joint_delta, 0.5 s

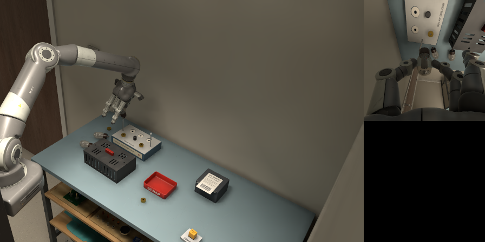R joints -15 56 -51 75 33 87 121, 733 -98 219, 11 23 -97, -98 18 -7, 34, tips 0 -30 175, 30 98 175, 0 27 177, -30 96 176. Torso joints 874. Base. Camera -629 -861 1272, 78 25 -58, 37 -93 9

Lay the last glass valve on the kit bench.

R216509378684446301631485t500518494i500500500m500473490r500500500 B500500500
